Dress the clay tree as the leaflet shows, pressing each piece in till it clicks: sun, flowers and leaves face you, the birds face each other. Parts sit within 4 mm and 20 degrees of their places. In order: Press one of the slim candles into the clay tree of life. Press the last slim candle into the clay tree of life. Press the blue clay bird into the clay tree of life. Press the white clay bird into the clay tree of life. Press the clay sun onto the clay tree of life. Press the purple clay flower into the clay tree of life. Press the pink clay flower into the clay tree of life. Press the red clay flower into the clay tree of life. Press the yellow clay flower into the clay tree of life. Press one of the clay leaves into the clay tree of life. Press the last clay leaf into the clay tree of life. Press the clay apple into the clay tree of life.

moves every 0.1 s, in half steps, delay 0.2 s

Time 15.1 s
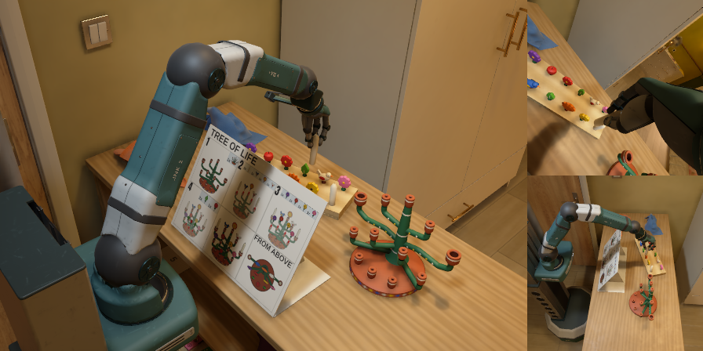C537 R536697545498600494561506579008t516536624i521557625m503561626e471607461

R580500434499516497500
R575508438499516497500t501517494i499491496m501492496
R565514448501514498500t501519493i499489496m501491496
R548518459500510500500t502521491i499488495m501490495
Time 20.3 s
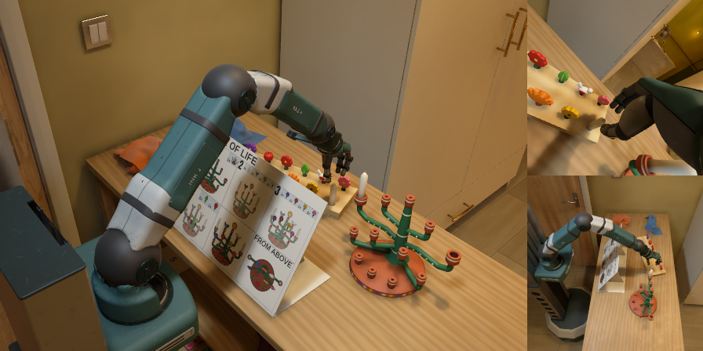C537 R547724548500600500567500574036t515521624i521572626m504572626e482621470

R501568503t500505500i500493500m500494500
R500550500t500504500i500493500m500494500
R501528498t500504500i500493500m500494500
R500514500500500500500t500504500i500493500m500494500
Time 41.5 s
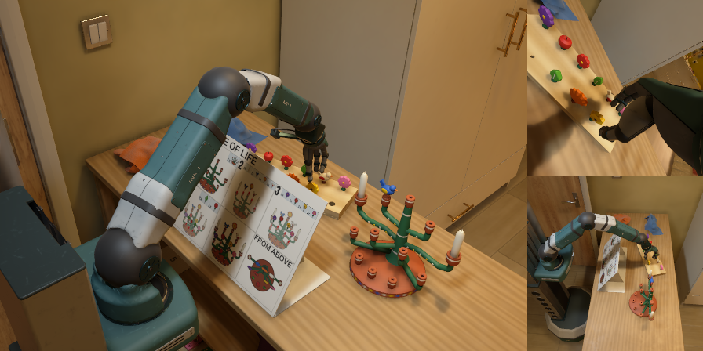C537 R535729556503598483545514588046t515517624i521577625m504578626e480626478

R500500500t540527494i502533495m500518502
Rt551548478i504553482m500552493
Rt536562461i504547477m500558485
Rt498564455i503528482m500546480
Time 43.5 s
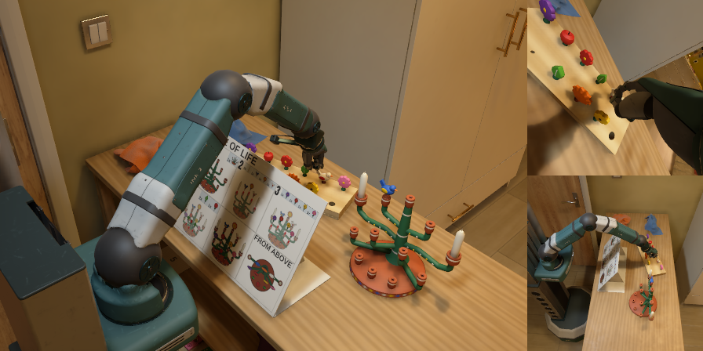C537 R535737556503599483545514588000t533578595i529610621m505540564e481629480

R501510517500498500500
R504502521500498500500
R508500521
R512498519
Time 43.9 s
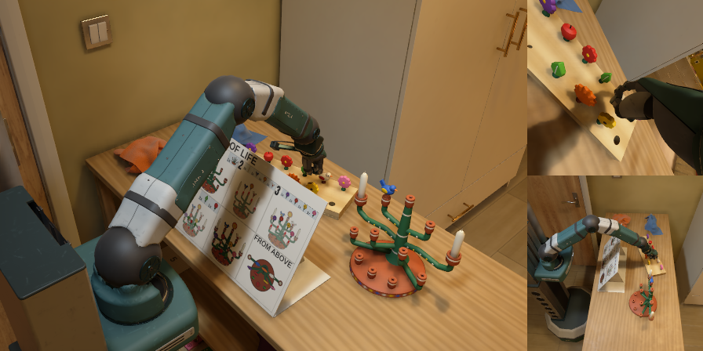C537 R536739560503599483544514589000t532578595i529610621m505540564e482633482

R516500517
R519500511500502500500
R522500506
R522498502501502498500
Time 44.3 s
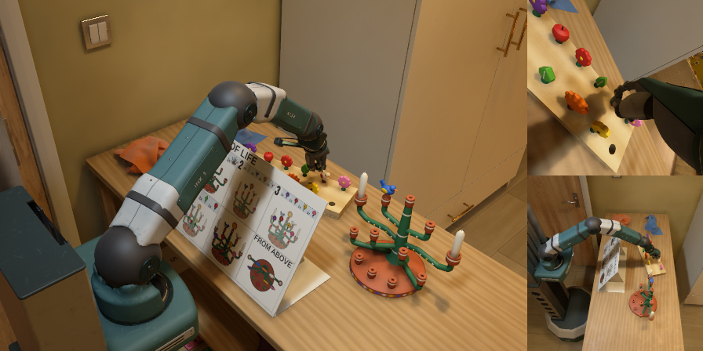C537 R538739563503599483544514589000t532578595i529610621m505540564e483637483

R523500497501504498500
R520500491500504500500
R517500487500504500500
R514498485
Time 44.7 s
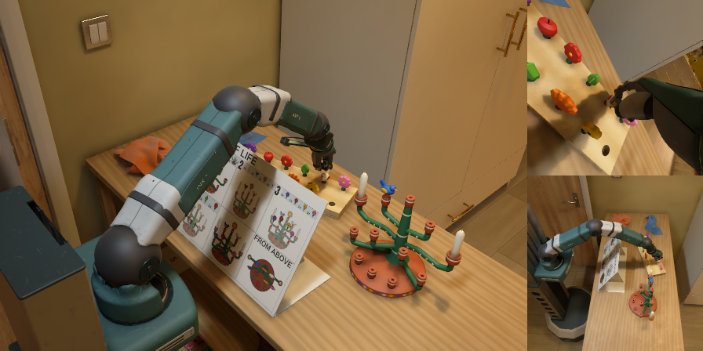C537 R544739562503599483546514587000t532578595i529610621m505540564e485639483

R511500481500504500500
R508500479
R504498479500502500500
R501490487
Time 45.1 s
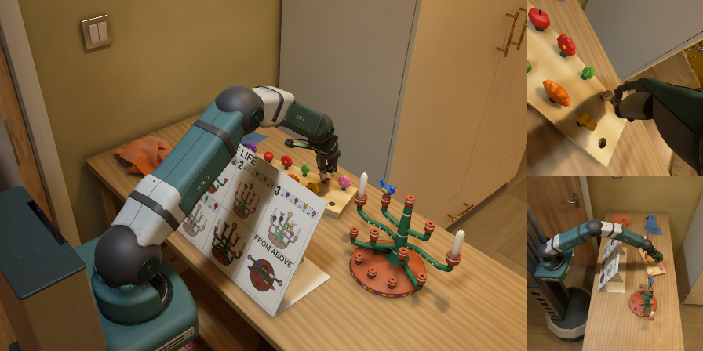C537 R545739559502599483548513586000t532578595i529610621m505540564e486637482

R501480498
R501468503
R500460504
R497468520500496500500
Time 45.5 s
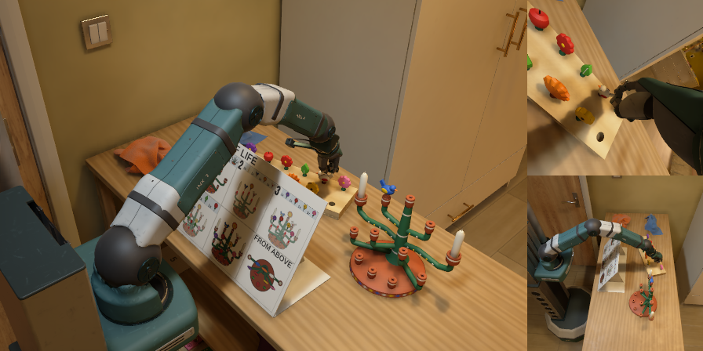C537 R546734557503599484549513586000t532578595i529610621m505540564e486634480

R495482539498494499500
R494494548498492499500
R494494548500492500500
R492496547500492500500
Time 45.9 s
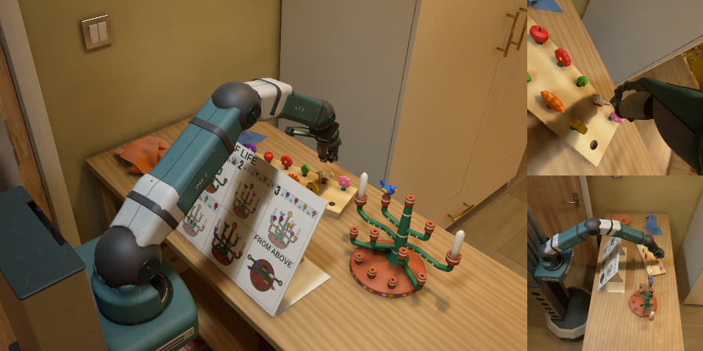C537 R545730565504598483545514588000t532578595i529610621m505540564e485637482

R493498545501494498500
R497498528501496498500
R496498510
hold
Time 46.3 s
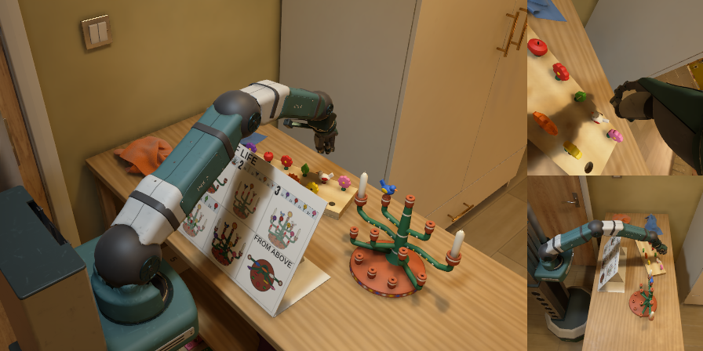C537 R544730573505598483541513590000t532578595i529610621m505540564e485643486

hold
hold
Rt500493508i499499501m500499504
Rt497473523i496498502m500500524
Rt490439531i494497502m499526552
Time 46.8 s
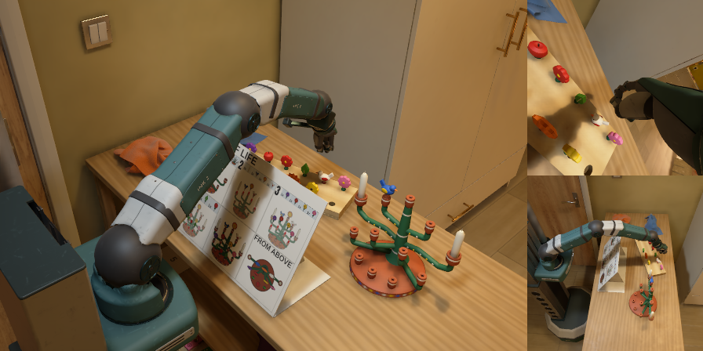C537 R544730573505598483541513590000t532577596i528610621m505540565e484643486

Rt487425521i494496502m499559554
Rt486440506m499557533
Rt491464496m500537508
Rm500519500
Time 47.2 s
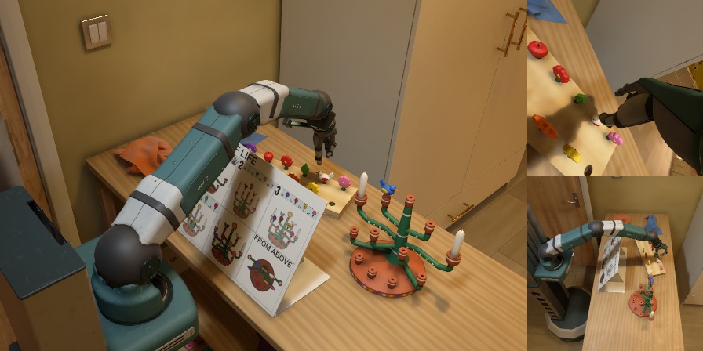C537 R544730573505598483541513590065t522512628i522607624m504577623e484643486

hold
hold
hold
Rt500510501i500485501m500489499
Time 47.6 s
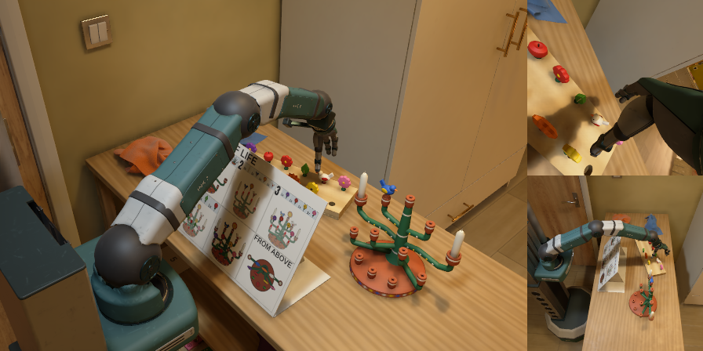C537 R544730573505598483541513590096t516488623i521606624m504606626e484643486

Rt500511501i500484501
Rt500514501i500486501m500488500
Rt499512500i500488500m500487500
Rt499512500i500488500m500488500
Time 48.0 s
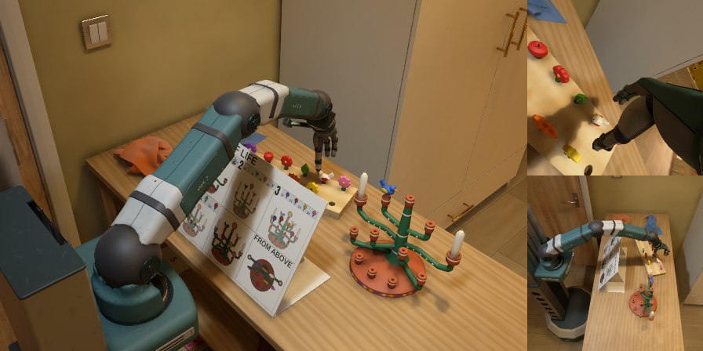C537 R544730573505598483541513590074t516502625i521588626m504593625e484643486

Rt500511500i500491500m500488500
Rt500509500m500495500
Rt500503500i500498500m500495500
Rt500503500m500496500
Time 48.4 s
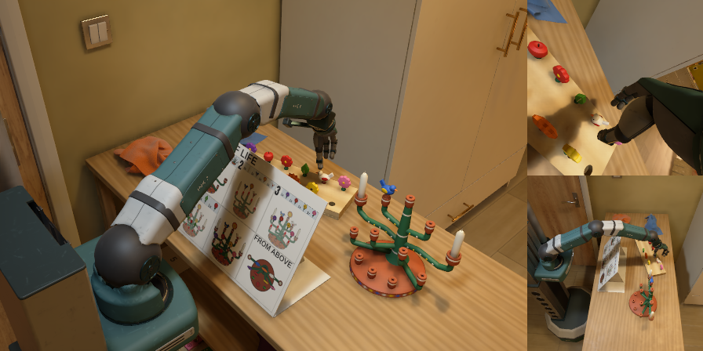C537 R544730573505598483541513590050t515514625i521578626m504581625e484643486

Rt500505499i500495499m500498500
Rt500502500i500499500m500499500
Ri500501500
hold
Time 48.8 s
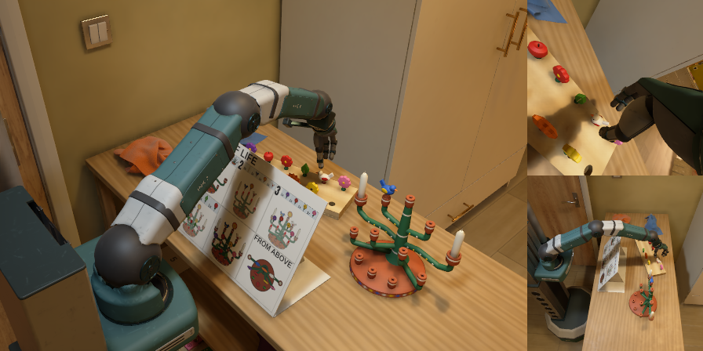C537 R544730573505598483541513590045t515517624i521576625m504578625e484643486

hold
R503532499t500505500i500495500m500496500
R505562499499500502500i500495500
R503566499t500505500i500495500m500496500
R500548500500500500500t500505500i500495500m500496500
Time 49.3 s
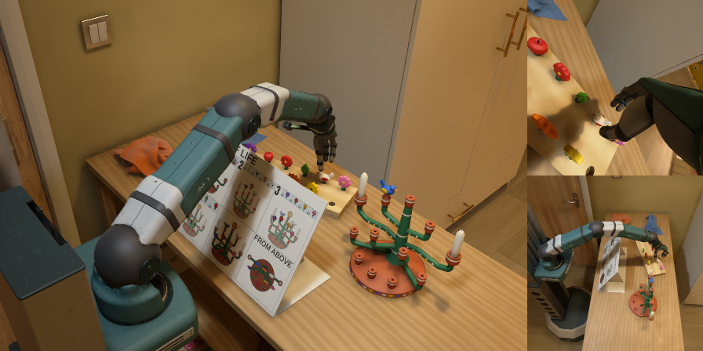C537 R544738573505598482541514590038t515521625i521572625m505574625e486647488

R498526499t500504500i500495500m500496500
R500512500t500505500i500495500m500496500
R500506500t500505500i500495500m500496500
Rt500505500i500495500m500496500
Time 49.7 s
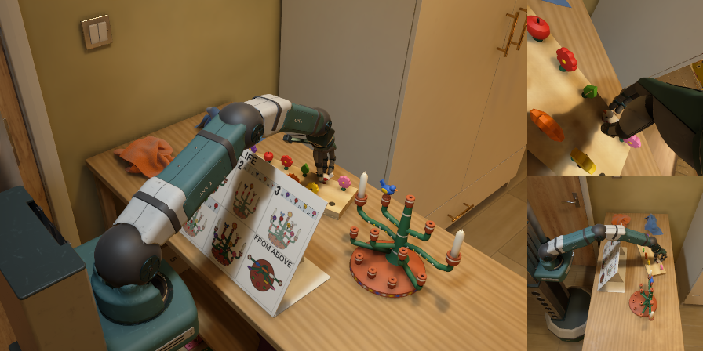C537 R544743573505598483541514590027t515526625i521566625m505569625e486651489

Rt500505500i500495500m500496500
Rt500505500i500495500m500496500
Rt500500499i500497500m500496500
Ri500500499m500496500
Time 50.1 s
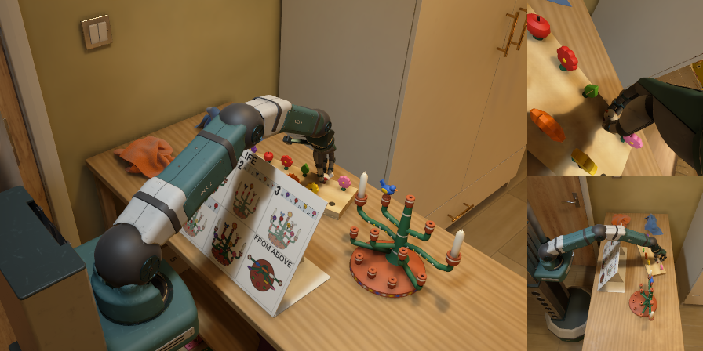C537 R544743573505598483541514590018t515530625i521562626m505564625e486651489

Rt500503499i500498499m499500500
Rt500510499i500495499
Rt501514497i500492498m500499499
Rt501515496i499490497m500496498
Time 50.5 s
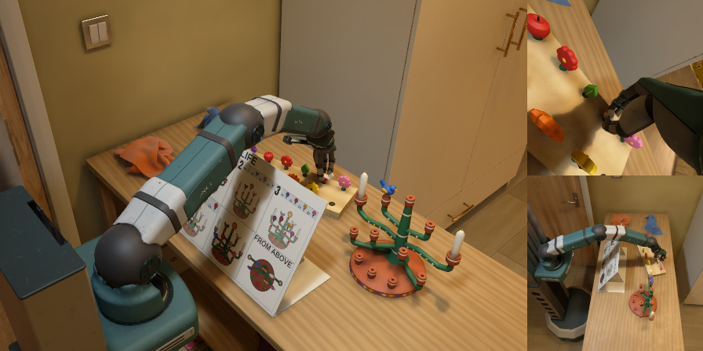C537 R544743573505598483541514590017t515531625i521561626m504564625e486651489

R500498500
R500484500m500495498
R501464498
R502442497
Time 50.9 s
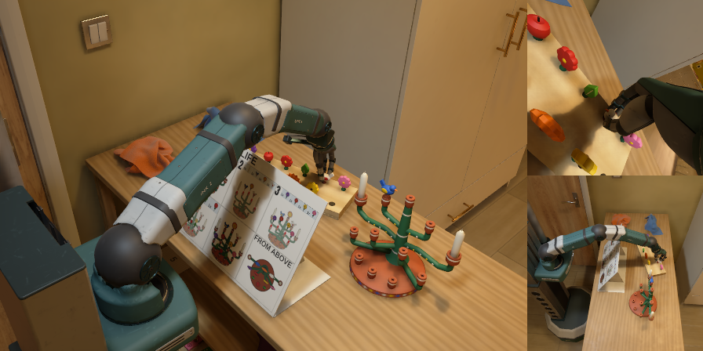C537 R544742573505598483541514590016t515532624i521561626m504564625e486650489

R504424493500502500500
R514414478500504500500
R525412459499508502500
R533416445499510502500
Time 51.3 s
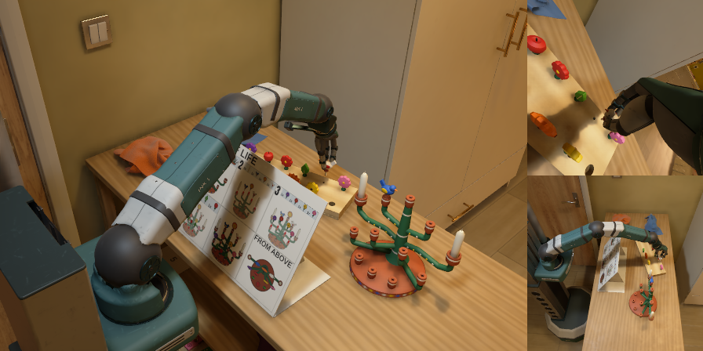C537 R546725569505598483543513589016t515532624i521561626m504563625e485641485

R540422438500512500500
R542428432500512500500
R544432428499512502500
R548438426499514502500
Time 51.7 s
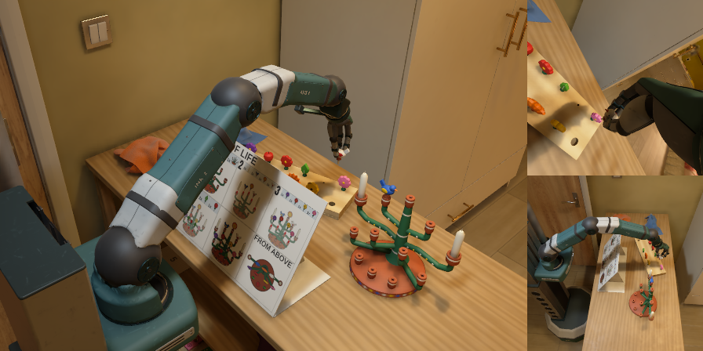C537 R554708556503598483551513585016t515532624i521561626m504563625e485629476

R548442421499514502500
R549446420500516500500
R550448418500516500500
R553454417500516500500
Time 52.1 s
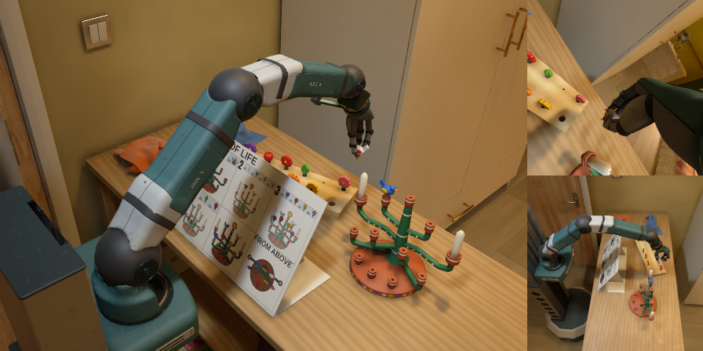C537 R562698541501598483559513580016t515532624i521561626m504563625e486620466

R555458414500516500500
R554464411499518502500
R555470410499518502500
R556478408500518500500
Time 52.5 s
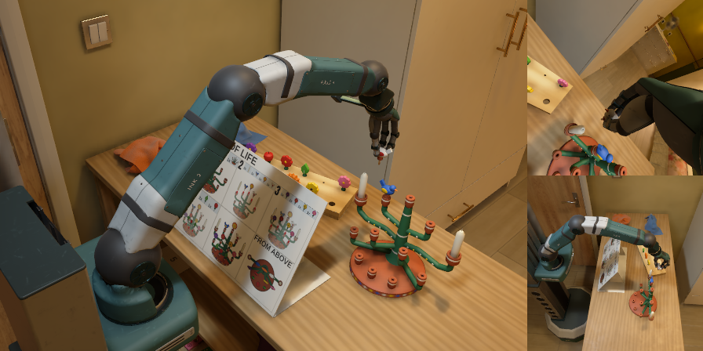C537 R573688523498599483569514571016t515532624i521561626m504563625e487616458

R556488408500518500500
R557502406500518500500
R555516410500518500500
R550530418500516500500
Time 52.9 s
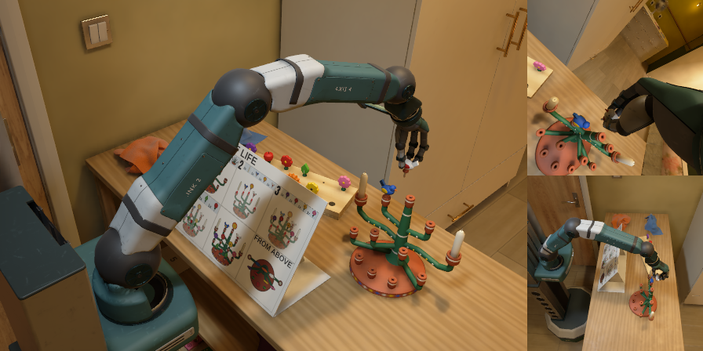C537 R586686502495599484579514560016t515532624i521561626m504563625e490614450

R540540431500514500500
R530540448500510500500
R522534464500506500500
R514526478
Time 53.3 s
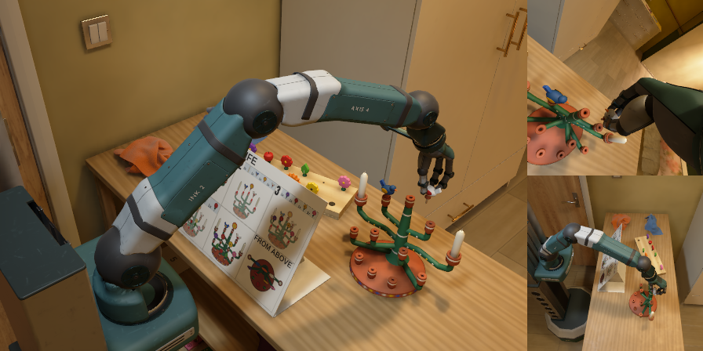C537 R593693490494599484584514553016t515532624i521561626m504563625e495617446

R508520486500502500500
R502510492
R500504496
R501500498
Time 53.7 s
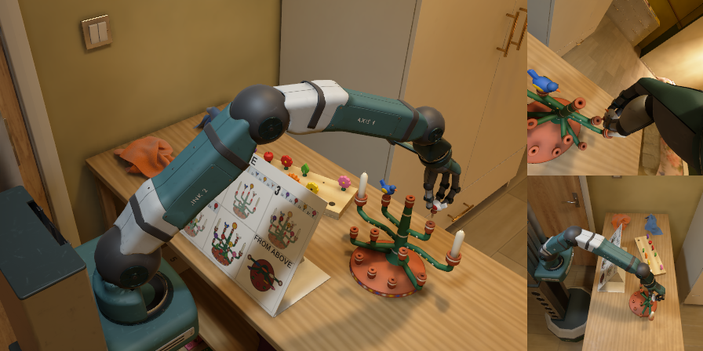C537 R595698486493598484585514551016t515532624i521561626m504563625e497618445

hold
R500500500
R500508500t500513496
R500516500
R500522500
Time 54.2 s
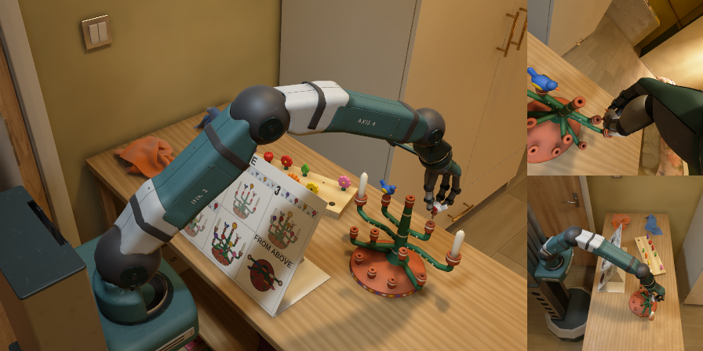C537 R595699486493599484585514551016t515532624i521561626m504563625e497618445

R498522499501500498500
R497520498501500494500
R497516498502500492500
R498516499
